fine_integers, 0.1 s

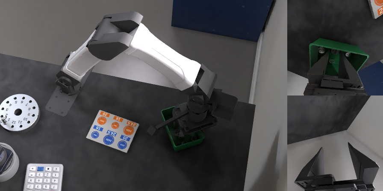R 283 -297 116, 83 -1 -55, 41 69 60, 75. L 417 284 15, -1 0 -100, -69 72 0, 31. Camera 548 -248 1269, -19 42 -89, 92 40 -1
28304,-29662,11584,8654,20103,4482,7500,41687,28429,1489,11734,-29078,-12,3142

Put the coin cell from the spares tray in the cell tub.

28304,-29656,11583,8651,20105,4483,7500,41514,28431,1691,11708,-28997,-66,3139
